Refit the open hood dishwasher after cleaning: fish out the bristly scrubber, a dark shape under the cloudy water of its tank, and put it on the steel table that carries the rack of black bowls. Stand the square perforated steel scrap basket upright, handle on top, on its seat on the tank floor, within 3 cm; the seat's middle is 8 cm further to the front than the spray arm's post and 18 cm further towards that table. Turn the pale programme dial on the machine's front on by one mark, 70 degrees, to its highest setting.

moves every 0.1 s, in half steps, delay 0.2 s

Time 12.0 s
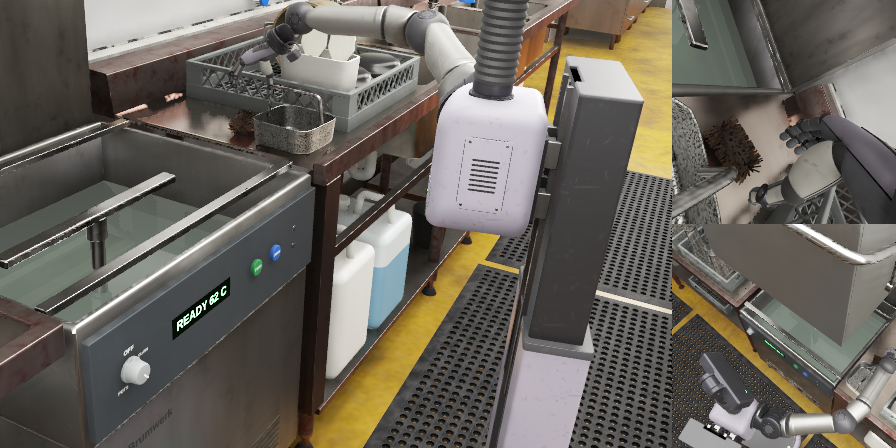C526 R460630681496598518400495504063t513501605i518577606m503577606r489577602e553585643

R539468474521458503500
R540472472514454502500
R540474472508452501500
R538478470502452498500
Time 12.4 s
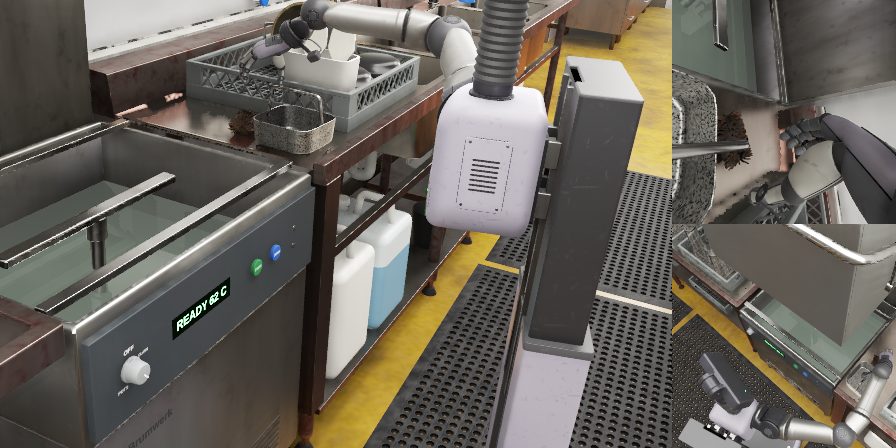C526 R467623678486593535402493479063t513501605i518577606m503577606r489577602e566590646

R538480468499452496500
R536482468497450496500
R536484468495450497500
R534486469493450495500
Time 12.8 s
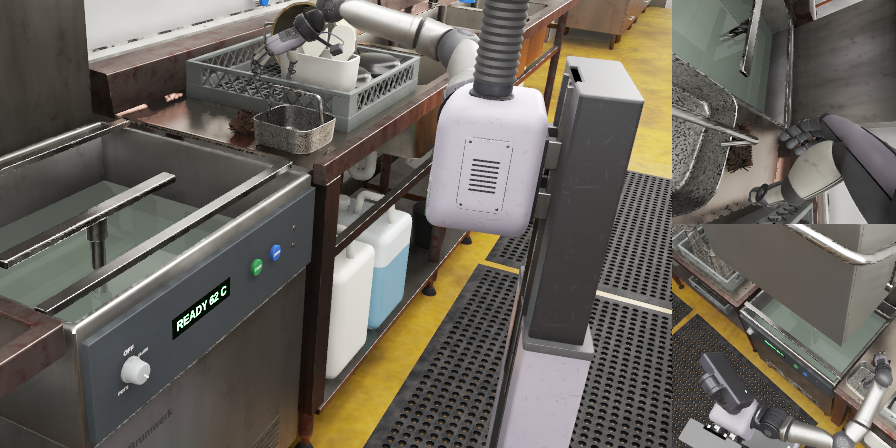C526 R473620674478592532410494457063t513501605i518577606m503577606r489577602e570594646

R534488469491452493500
R532490469491452493500
R532494469491454493500
R528498471491458493500
